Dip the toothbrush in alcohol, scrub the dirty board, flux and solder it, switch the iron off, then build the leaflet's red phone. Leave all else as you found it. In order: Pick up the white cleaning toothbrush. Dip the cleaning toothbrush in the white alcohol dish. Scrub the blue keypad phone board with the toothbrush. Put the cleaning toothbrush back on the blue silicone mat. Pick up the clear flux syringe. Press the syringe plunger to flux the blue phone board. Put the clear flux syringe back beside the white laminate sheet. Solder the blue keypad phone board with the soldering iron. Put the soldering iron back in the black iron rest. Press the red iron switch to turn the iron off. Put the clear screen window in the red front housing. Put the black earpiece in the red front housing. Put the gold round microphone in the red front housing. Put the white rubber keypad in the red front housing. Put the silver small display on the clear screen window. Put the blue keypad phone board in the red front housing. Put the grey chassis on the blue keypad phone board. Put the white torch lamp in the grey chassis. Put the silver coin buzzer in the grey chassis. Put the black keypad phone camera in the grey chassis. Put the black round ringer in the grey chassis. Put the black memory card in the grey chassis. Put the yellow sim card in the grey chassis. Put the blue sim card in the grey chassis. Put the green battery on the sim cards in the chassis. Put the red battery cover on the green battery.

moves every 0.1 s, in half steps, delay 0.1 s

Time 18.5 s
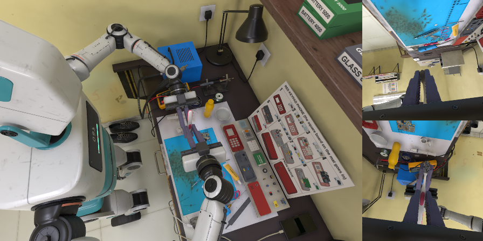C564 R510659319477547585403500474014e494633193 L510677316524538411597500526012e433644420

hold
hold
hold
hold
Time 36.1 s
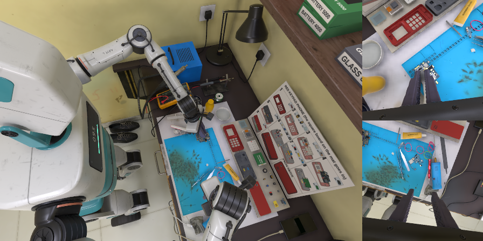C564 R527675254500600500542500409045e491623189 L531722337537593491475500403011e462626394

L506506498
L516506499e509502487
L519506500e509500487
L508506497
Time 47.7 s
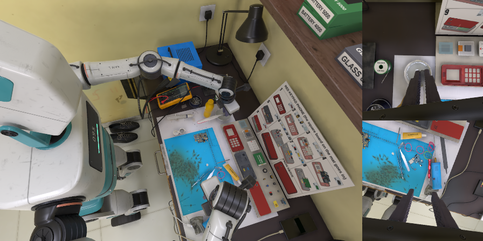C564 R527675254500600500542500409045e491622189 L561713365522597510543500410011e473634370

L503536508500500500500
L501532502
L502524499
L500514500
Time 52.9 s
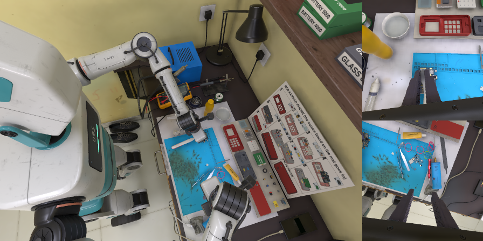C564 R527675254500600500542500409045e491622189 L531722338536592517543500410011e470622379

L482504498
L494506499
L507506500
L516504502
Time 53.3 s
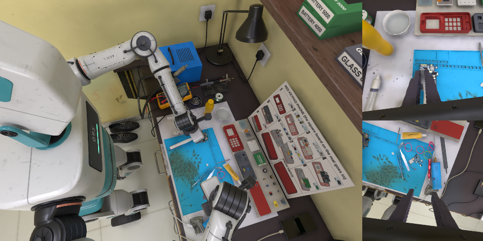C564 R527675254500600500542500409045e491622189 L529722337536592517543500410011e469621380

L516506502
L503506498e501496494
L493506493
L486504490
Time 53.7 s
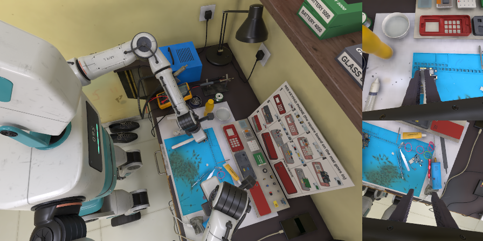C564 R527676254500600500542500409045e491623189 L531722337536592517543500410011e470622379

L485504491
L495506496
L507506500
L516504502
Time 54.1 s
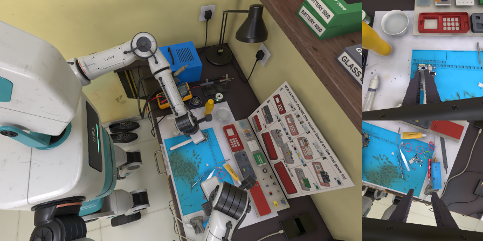C564 R526675254500600500542500409045e491623189 L529722336536592517543500410011e470621378

L516506502
L504506502
L491506501
L482504502
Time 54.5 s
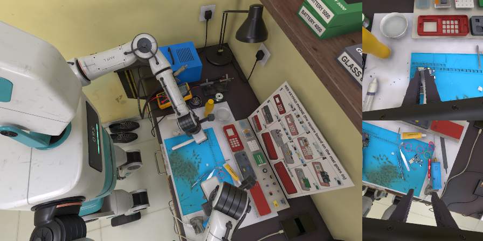C564 R527675254500600500542500409045e491622189 L531722336536592517543500410011e470622378

L482504502
L493506504
L505504508
L512504511
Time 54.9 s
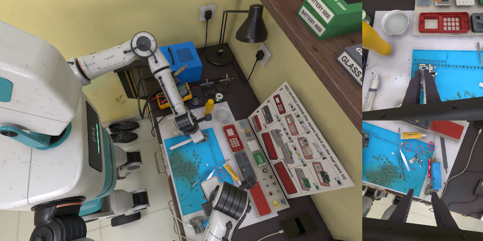C564 R527675254500600500542500409045e491623189 L529722337536592517543500410011e469621379

L514506510500500500500
L505506504
L493504497
L487504494
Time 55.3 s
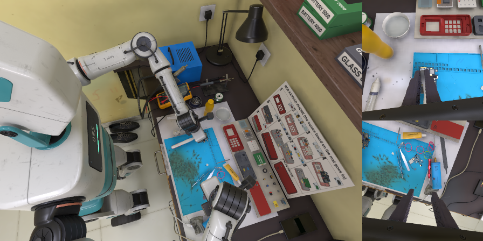C564 R527675254500600500542500409045e491622189 L531722338536592517543500410011e469622380

L486504493
L497504495
L508504497
L515504497
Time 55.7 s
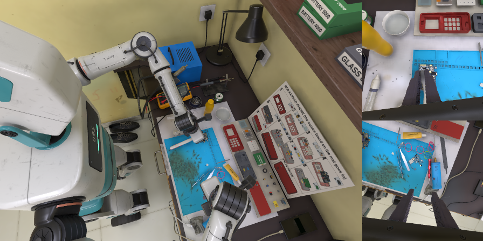C564 R527675254500600500542500409045e491623189 L529722337536592517543500410011e469621379

L516504499
L504506500e503500493
L493504497e501496497
L486504497e501496497
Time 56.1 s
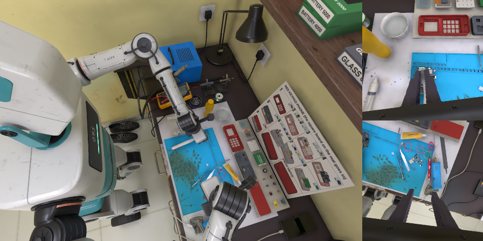C564 R527675254500600500542500409045e491622189 L531722337536592517543500410011e470622378

L484504498
L494504499
L507504500
L516504502
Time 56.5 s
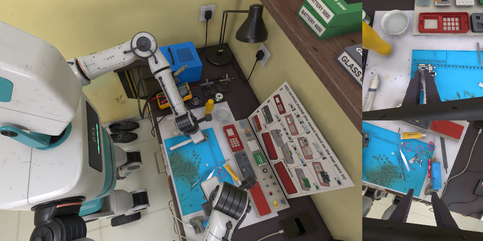C564 R527675254500600500542500409045e491623189 L529722336536592517543500410011e470621379

L518502502
L510490501
L506474494
L507462467
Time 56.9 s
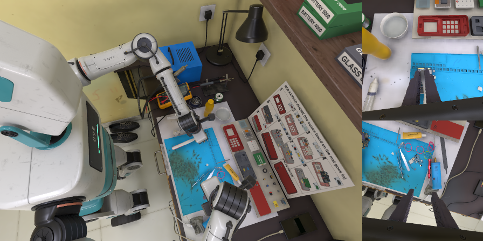C564 R527676254500600500542500409045e491623189 L532721336535592517543500410011e470621378

L508464442
L506474444e511486455
L504486459e508490464
L503496479e504498483
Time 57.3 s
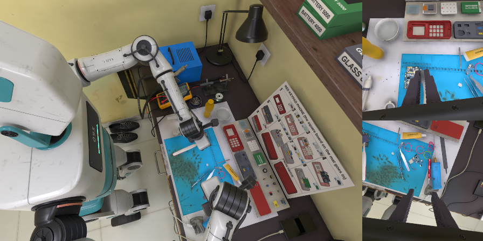C564 R527675254500600500542500409045e491622189 L533714326535592517543500410011e472619371

L501500494e502504496
hold
hold
hold
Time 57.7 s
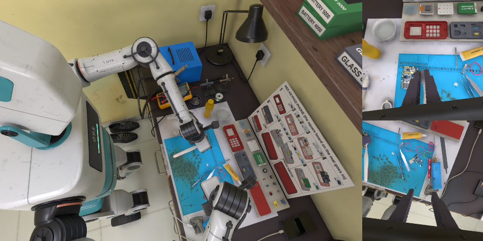C564 R527675254500600500542500409045e491622189 L533714324536592517543500410011e472618369

L496500491502512499500
L495500482501522497500
L494504473501532494500
L492512469501538494500
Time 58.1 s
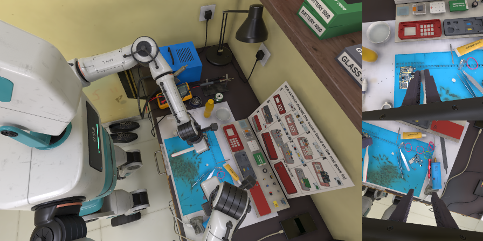C564 R527675254500600500542500409045e491622189 L533714322539591513532500405011e472618370

L492524477501528497500
L495530489499514498500
L500532496499506498500e505512492
L500526500500502500519e505512490
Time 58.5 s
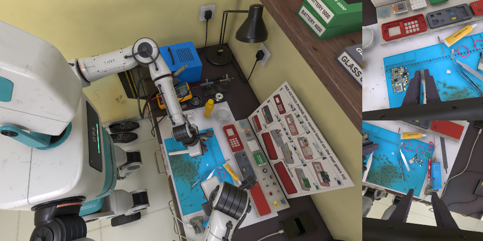C564 R527676254500600500542500409045e491622189 L531719317543590506515500401011e472621371

L499514498
L500506500
hold
hold
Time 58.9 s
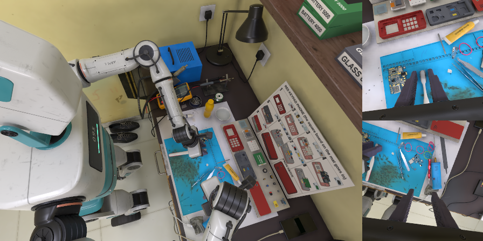C564 R527676254500600500542500409045e491622189 L532722317543590506515500401030e473622370

hold
hold
hold
R502508511501496497460 L492496510500500500506
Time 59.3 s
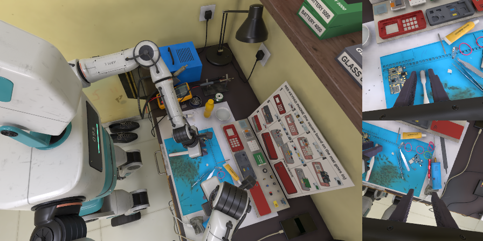C564 R527675254500600500542500409045e491622189 L532722317543590506515500401030e473622370

R506520527503492493460 L483490521
R510534548505484490460 L470484538
R515546567507478486500e518510524 L455478553501500502500
R518556579509474485476 L447474565
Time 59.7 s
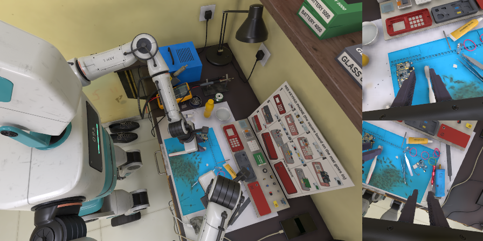C564 R528681261505600503550500413014e493624191 L527719323543590506515500401036e471620375

R519560585511472484500 L442472569499500503500e460464567
R518558583514474484500 L440472570e452462569
R516552576515476486500 L441470571500500504500e446466568
R511538557510482489500 L441470571
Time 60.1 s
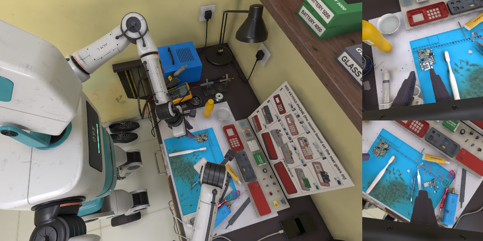C564 R532693279515598513566500425000e498628198 L514713338542591506514499401036e462612390

R507524536507488493500 L441472571500500504500e429494582
R504510517 L441474571e423510580
L446482571e420524578
L465510561e440540558
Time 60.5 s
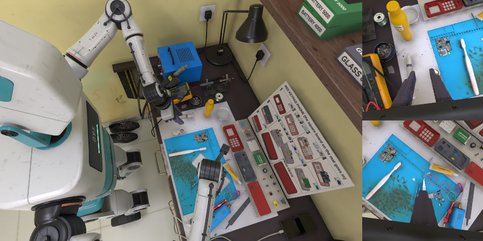C564 R533698286518597518571500430000e499632202 L501707354540591505514500401036e446610407

L487540549500500504500e464554540
L502542529e489544516
L508530512
R500500500 L506516501
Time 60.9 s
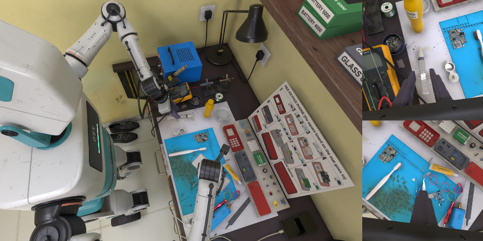C564 R533698286518597519571500430000e499632201 L498713362538592505514500401036e437619417

hold
hold
hold
L504508500
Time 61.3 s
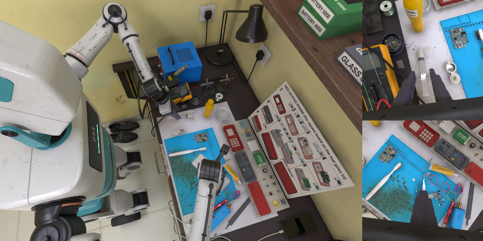C564 R533698286518597519571500430000e499632202 L499715362538592506514500401036e438620417

L510520501
L514530503
L516534502
L513530501
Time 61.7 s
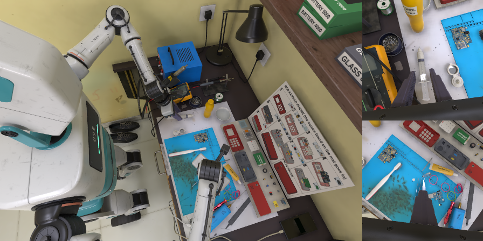C564 R533698286518597519571500430000e499632202 L501719363538592506514500401036e439622416

L507522500
L506510501
hold
hold
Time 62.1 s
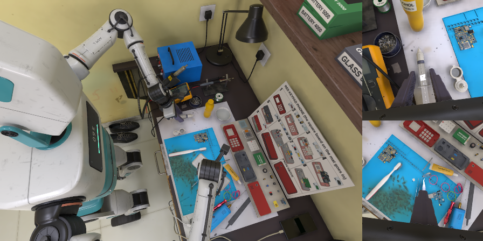C564 R533698286518597519571500430000e499632202 L503723363538592506514500401036e442625415

L499500498500500500464
hold
L500500500
hold
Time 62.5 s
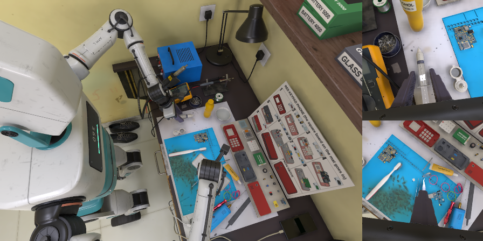C564 R533698286518597519571500430000e499632202 L503723363538592506514500401036e442625415

hold
hold
hold
hold
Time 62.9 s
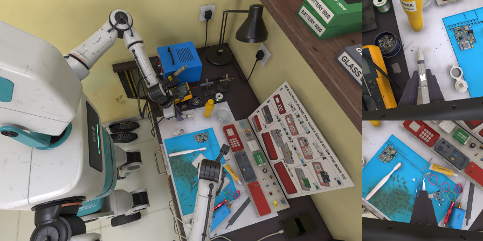C564 R533698286518597519571500430000e499632202 L503723363538592506514500401020e442625415

hold
hold
L500484500
L499468498
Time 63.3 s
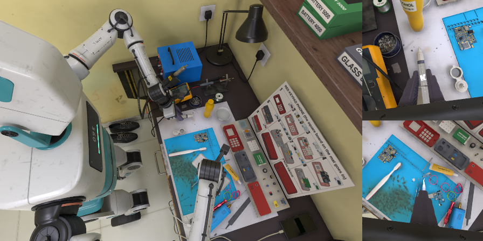C564 R533698286518597519571500430000e499632202 L503723363538592506514500401020e442625415

L499452491e494470499
L501440480e502462492
L507434455500494504500e526458474
L513440435499484510500e553458449
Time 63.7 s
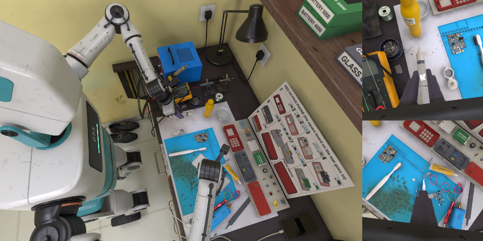C564 R533698286518597518571500430000e499632202 L503712360538592506515500401020e441620415

L525460436495464522500
L537480443487446532500
L541492445482438535500
L541494445480436535500
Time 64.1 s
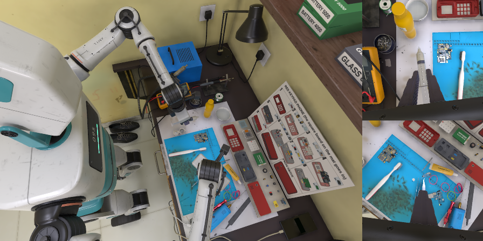C564 R533698286518597518571500430000e499632202 L509704346518598509545500410020e454614401

L542494444475436531500
L547492444470436527500
L550492444467436523500e527534461
R498500501502498499500 L550492444465438520500e519534471
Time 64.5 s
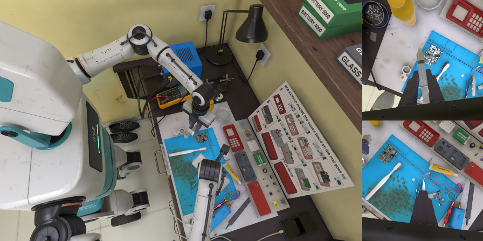C564 R533698286518597518571500430000e499632202 L519702334493599491581501442020e465621388

R497498507504492495500 L547500448467444512500e514536484
R495492515511484491500 L544510457471452507500e507530493
R491484530521470484500 L530522473481468503500e505528497
R485480543531458478500 L515534486491484501500
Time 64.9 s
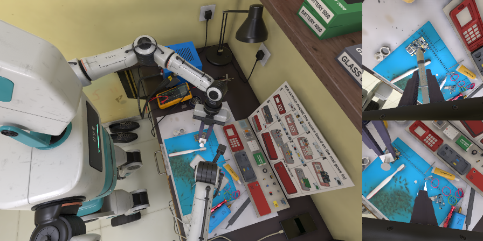C564 R533697288521594526577500437000e498632200 L528703324492594466597500477020e469628383

R478476550538450478500e467522450 L506536494496494500500
R475474554542448480500e467522452 L503530501
R479488556540454484500e477530472 L501518502
R484502556532464491500e491532489 L500508500
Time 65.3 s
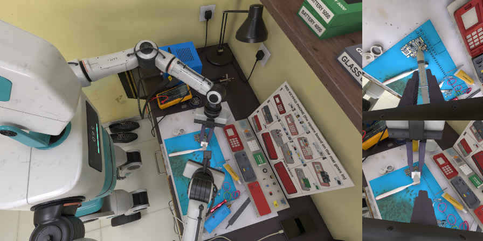C564 R528692299519579558595500469000e492637190 L529710322493592463598500482020e469633382

R495510544521478496500
R500518529
R503512515
R500504504
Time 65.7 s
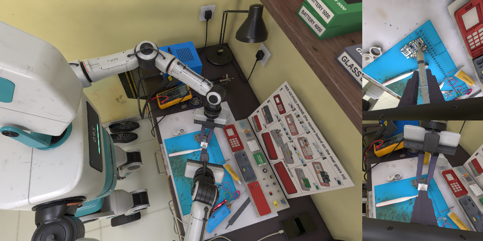C564 R527695308513571570598500482000e492642190 L529710322493593463598500481020e469634382

hold
hold
R502506506
R500512512
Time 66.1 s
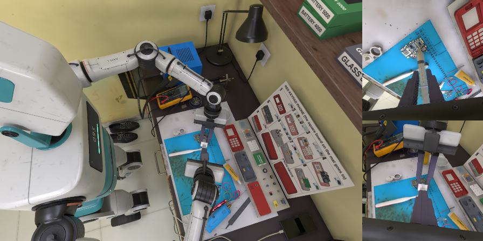C564 R527695308513571570598500482000e492643191 L529710322493593463598500481020e469634382

R500510512
R502506506
R502504503
R502504503
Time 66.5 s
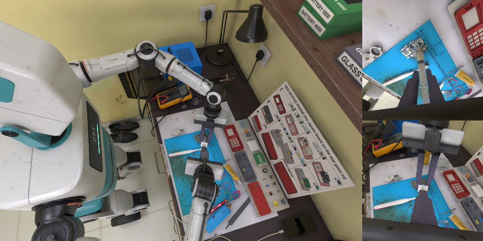C564 R527697310513571569598500482000e493644192 L529710322493593463598500481020e469634382

R500504504
L499498498500500500500
hold
R501502502
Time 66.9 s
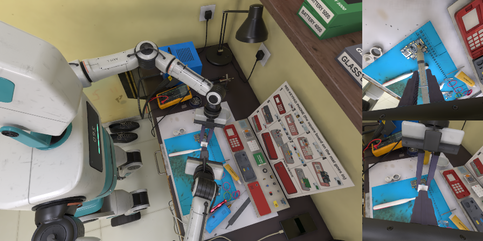C564 R527697310513571569598500482000e494644193 L530711323493593463598500482020e469634382

hold
hold
R497490492
R498480478497502499500
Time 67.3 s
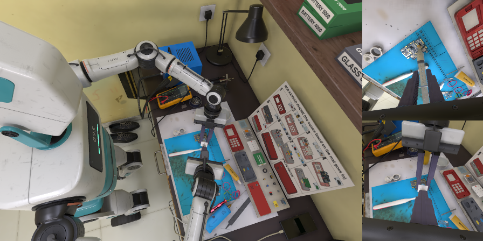C564 R527697310513571569598500482000e494644193 L529711322493593463598500482020e469634382

R503472453489514502500 L500500500
R507474434478526507500 L501498502
R516494433465540513500 L498486501
R523518440457550518500 L496470505502502499500
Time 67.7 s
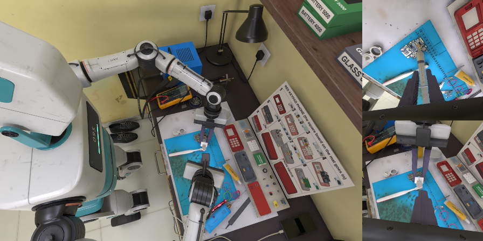C564 R528692299519579559595501468000e491639188 L529710322493593463598500481020e469634382

R523528447458552523500 L484460520512520497500
R520526449461550525500 L466458536524540494500
R513518461471538518500e525478546 L453476549533554488500
R506510477482524512500e516484532 L448498560534560483500
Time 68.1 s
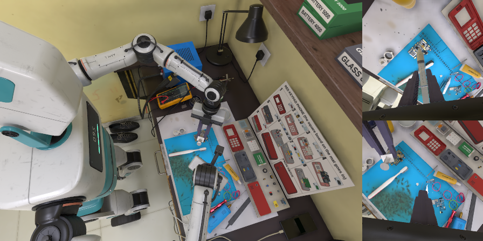C564 R533697288520594526577501436000e497634197 L524702327491597476593499462020e468627384

R502506489490512507500e508492516 L449510561534564478500
Re503500505 L453510559533566474500
L453506556528566470500
R500500500 L455506555524564468500
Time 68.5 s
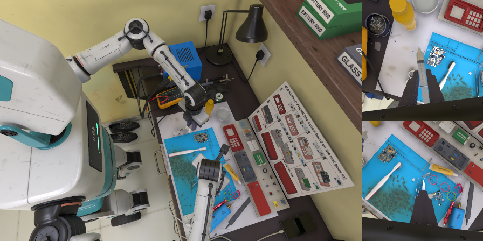C564 R533698286518597518571500430000e499632202 L514703341505600503564499423020e463618391

L457508554520564465500
L458512553516562466500
L467532559508544476500
L482550564503526486500e439532556
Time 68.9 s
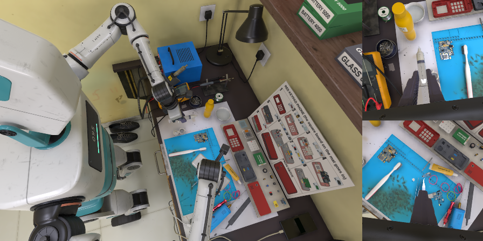C564 R533698286518597518571500430000e499632202 L504706353534594507522500402020e449614406

L490554551501512494500e459526536
L496546531
L500538514
L500536507
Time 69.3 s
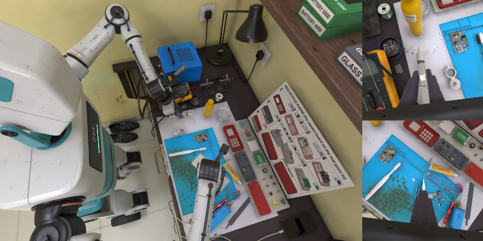C564 R533698286518597518571500430000e499632202 L503717362538592505514500401020e440620415

L499532503
L500526500
L500514500
L500504500501500497500
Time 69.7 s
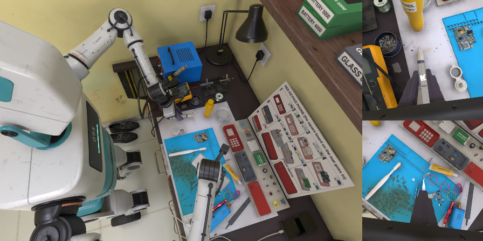C564 R533698286518597518571500430000e499632202 L503723363538592505514500401020e441625415

hold
L500500500500500500500
L500500500
L500500500500500500521
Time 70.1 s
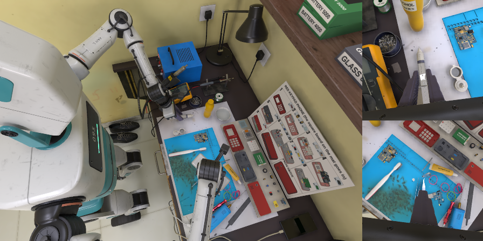C564 R533698286518597518571500430000e499632202 L503723363539592506514500401020e441625415

hold
hold
hold
hold
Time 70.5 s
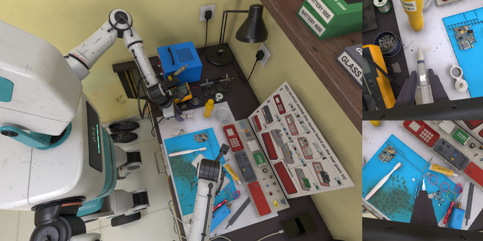C564 R533698286518597518571500430000e499632202 L503723363539592506514500401040e441625415

hold
hold
hold
L494486499
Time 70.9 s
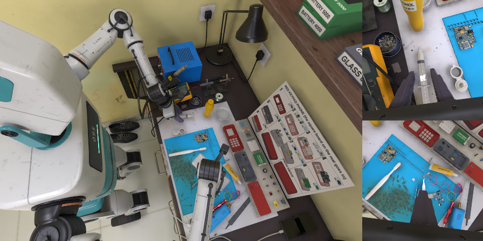C564 R533698286518597518571500430000e499632202 L503723363539592506514500401041e441625415

L490468499e487478506
L486440504500498500500e477464508
Re499492498 L489418512501498497500e460456516
L501408523501496497500e454458518
